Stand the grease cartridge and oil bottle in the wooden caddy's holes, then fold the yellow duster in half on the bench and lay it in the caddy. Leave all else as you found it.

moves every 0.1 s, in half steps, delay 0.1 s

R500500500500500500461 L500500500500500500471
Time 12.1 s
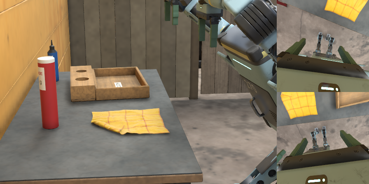C516 R533562687501600500484500599110e548544753 L557571622500600500485500599110e578544553

R494502500 L498500492
R482508501500500502500 L491502480
R462516502500500506500 L482506457500498502500
R440524503498500508500 L471508431498498504500
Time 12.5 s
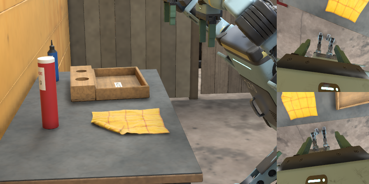C516 R530563687499600500484500599071e547545752 L556571619500600500485500599081e579545551

R422530502498500510500 L462510412498498506500
R410534502499500512500e484522499 L457512402498498506500
R404536502497500514500e486520497 L457512398498498506500
R402538505497500514500e484524495 L457512398498498506500e532534454
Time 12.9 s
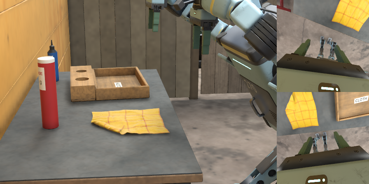C516 R513570687492600499484500599071e544549752 L547574600496600499483500599081e583552541

R402538507499500514500e482524491 L455512398498496506500e532532460
R402536505499500514500e481522489 L455512398498496506500e528530467
R402538505499500514500e481524485 L457512398498498506500e525530469
R402538505497500514500e481524483 L457512398498498506500e521524475
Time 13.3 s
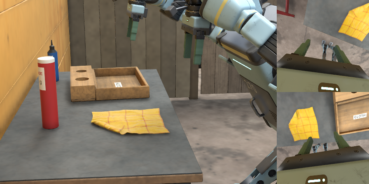C516 R492578688482598497484500599071e540554750 L537576578491600499481500598081e590560532

R402536503497500514500 L457512398498498506500
R402536505499500514500 L455512398496498508500
R408534502499500514500 L457512404496498508500
R418530502497500512500 L460510410498498506500
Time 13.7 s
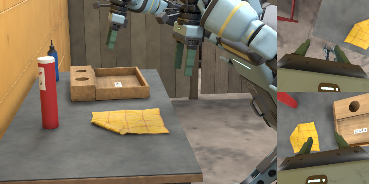C516 R471586689473596496484500599071e535560745 L528579555487599497480500598081e594565527

R436524501498500510500 L469506429498498504500
R458516502498500508500 L478504453498498504500
R478506501 L489502476
R492502502
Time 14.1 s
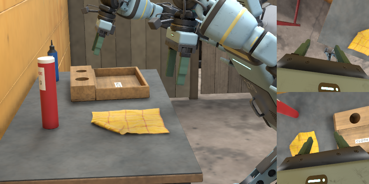C516 R458591689467594494484501599071e533563740 L522580542484599496479500598081e594568526

hold
L498500500
hold
hold
B502499499
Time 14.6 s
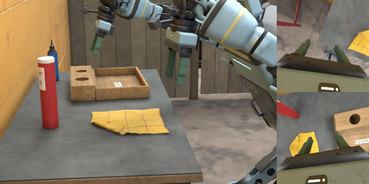C516 R458591690467594494484501599071e532564740 L521580541483599496479500598081e594568526

B506495496
B513489491
R496504502 L496500504 B520483487
B525479483
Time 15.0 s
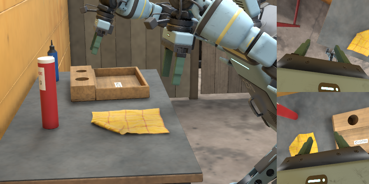C516 R456590693467594495486501599071e530564743 L518580544483598497480500598081e589568529

B530474480
B535470476
B539467474
B541465472
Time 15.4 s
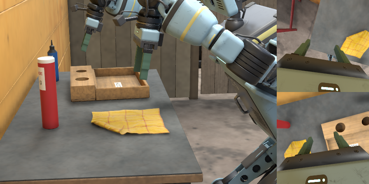C516 R444591713466594497491501600071e521564758 L496580561483599497486500599081e567568541

B542464471
B543463470
B544462470
B543463471
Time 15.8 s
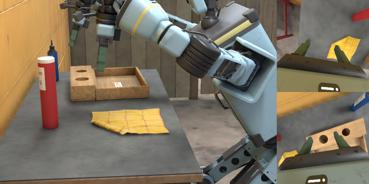C516 R428591743466594499500501600071e509564781 L467580586483599499494500600081e536568560

B541465473
B538468475
B534471477
B529475479
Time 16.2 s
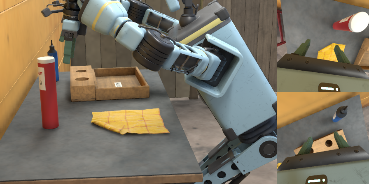C516 R415591773466594502509501600071e500564804 L441580614483599500503500600081e508568582

B524479483
B519484487
B513489491
B507495495
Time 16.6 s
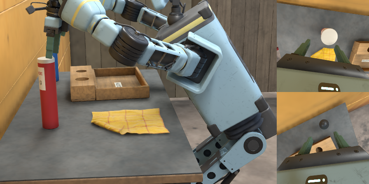C516 R409591793467594504514501599071e495564819 L426580633483599501508501600081e491568596

hold
hold
hold
hold
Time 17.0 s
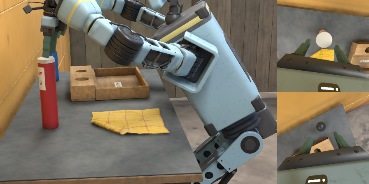C516 R408591795467594504515501599071e494564821 L424580635483599501509500600081e489568598

hold
hold
hold
R492506498 L496512502500500500492
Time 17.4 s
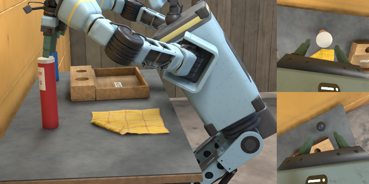C516 R408591795467594504515501599071e494564821 L424580635483599501509500600081e489568598

R484518497500498500491 L492526504
R476538497 L486544505500500502500
R472556499500500500485 L482558505500498502492
R472566501 L484562505
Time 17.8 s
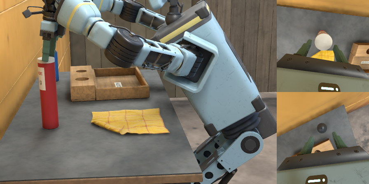C516 R405595795467594504514501599062e493566819 L423585636482598501509500600073e489570598

R474566503 L488556505
R478558503 L492542502
R482550501 L496530500
R486538501 L498516500
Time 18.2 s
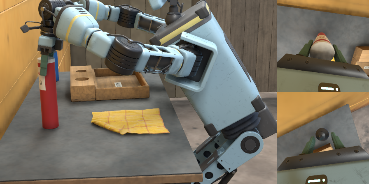C516 R400609795467594504514501599054e490573818 L420597636482598501508500600065e489575596

R490526502
R496514502
hold
hold
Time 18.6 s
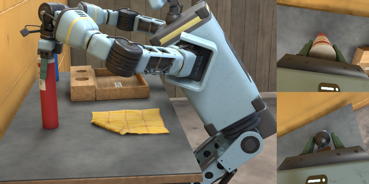C516 R398615795467594504514501599054e488576817 L419599636482598501508500600065e489576596

R500498500500500500460 L500500500500500500460
R500500500500500500460 L500500500500500500460
R500500500500500500460 L500500500500500500460
R500500500500500500490 L500500500500500500490
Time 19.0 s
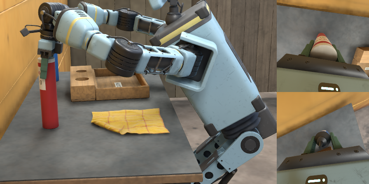C516 R398615795467594504514501599046e488576817 L420599636482598501508500600058e489576596

R500500500500500500490 L500500500500500500490
R500500500500500500490 L500500500500500500490
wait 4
R500488500 L500488500
R500470500 L500476500
R506442490 L500454500e498472510
R517422477 L502438500e497468514
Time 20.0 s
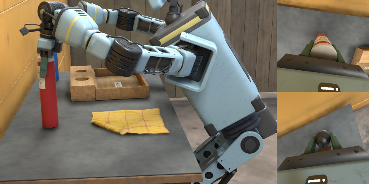C516 R397612795467594504514501599045e488575816 L419598636482598501508500600058e488576596

R530416455500504502500 L502442500
R543424438500508502500 L502462502
R555436429500510500500 L502482500
R567446433498510500500
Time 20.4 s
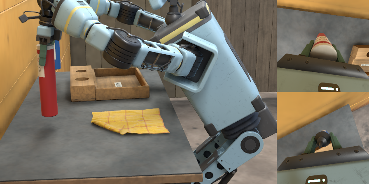C516 R403596787466594505517501599045e490566814 L419587636482598501508500600058e487570599

R584462446498508500500
R596476461500508500500e532474539
R597490475500508498500e534480542
R587502484498508498500e530490541
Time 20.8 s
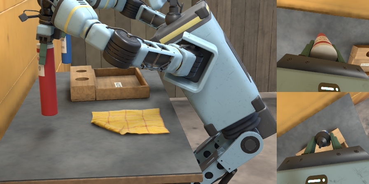C516 R420588775466594508524501597045e495560818 L419587636482598501508500600058e487570599

R560512493
R532518497
R510514500
R502508500
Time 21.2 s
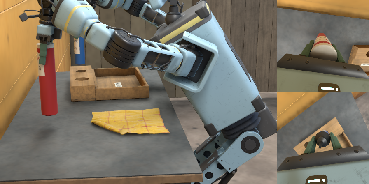C516 R434590772467594508527501596045e500559825 L420587636482598501508500600058e487570599

hold
hold
hold
R502512500
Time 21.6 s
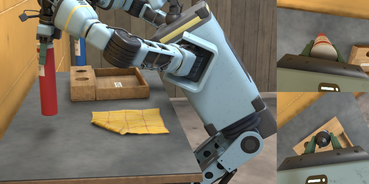C516 R434591772467594508527501596045e499559825 L420587636482598501508500600058e487570599

R502524500
R502532500500500498500
R502530500
R502528500
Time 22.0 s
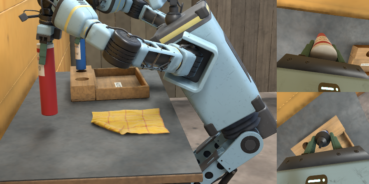C516 R434596772468594508527501596045e499562826 L419587636482598501508500600058e487570599

R502522500
R502512500
hold
hold
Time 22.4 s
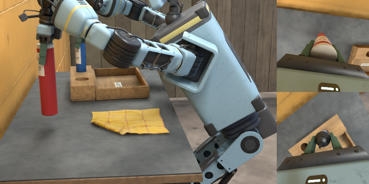C516 R434601772468594508527501596045e499564827 L419587636482598501508500600058e487570599

hold
R500512500
R500528500
R502544500
R502548500
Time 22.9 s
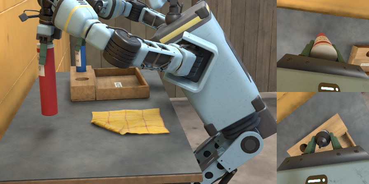C516 R434605772468594508527501596045e498565828 L420587636482598501508500600058e487570599

R502536500
R500522500500500500523
R500510500
R502504500
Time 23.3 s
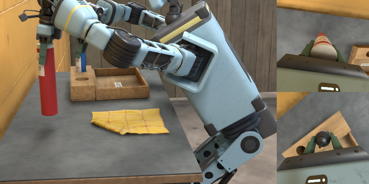C516 R434612772468594508527501596054e498569829 L420587636482598501508500600058e487570599

hold
Re502494500
hold
hold
